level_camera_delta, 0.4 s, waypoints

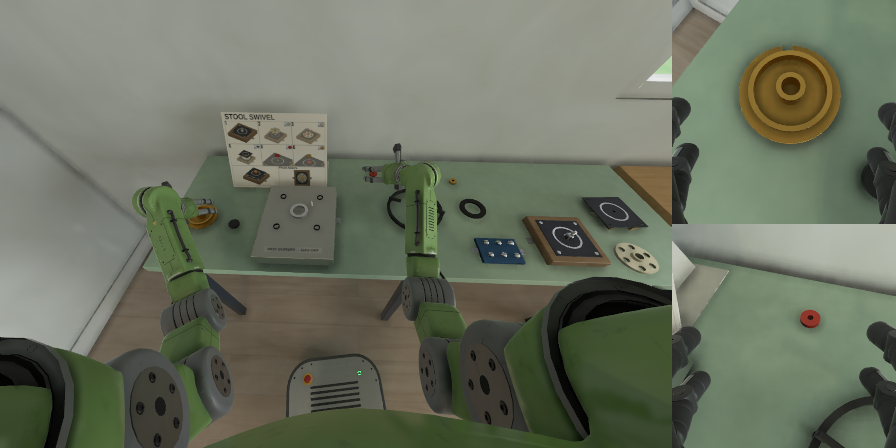R 172 558 646, -22 57 79, 96 0 27, 115, tips 18 -65 147, 18 65 147, -18 65 147, -18 -65 147. L -515 631 496, -27 82 50, 88 0 48, 126, tips 18 73 147, 18 -73 147, -18 -73 147, -18 73 147. Base. Camera 726, 0 81 58, 100 0 0

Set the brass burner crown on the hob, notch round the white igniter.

R500500500500500500501i500500500m500500500r500500500 L489529540501485500500t500499500i500500500m500500500r500500500 B500500500
